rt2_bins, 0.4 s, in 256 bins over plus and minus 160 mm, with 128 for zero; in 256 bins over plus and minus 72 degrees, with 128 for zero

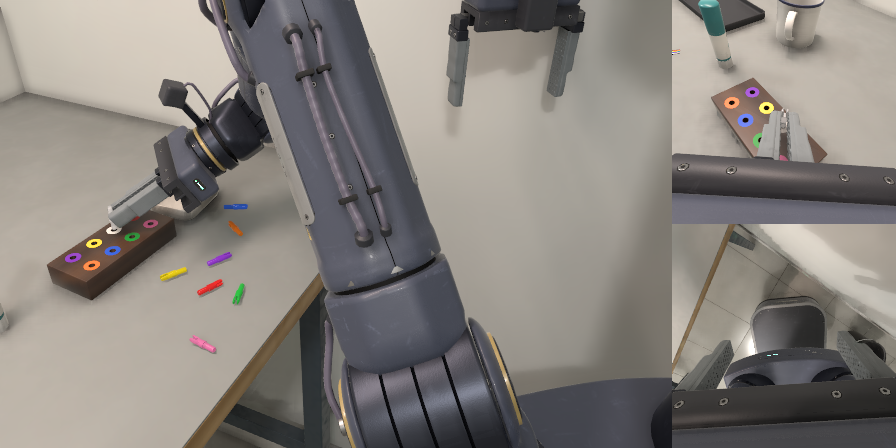R 377 5 199, 0 0 -100, 0 -100 0, 110. L 453 451 51, -9 86 -50, 99 10 0, 7. Camera -231 340 474, 80 -18 -57, -22 -97 0

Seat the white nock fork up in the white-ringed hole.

0 128 128 128 128 128 128 0 128 128 124 128 128 128 255
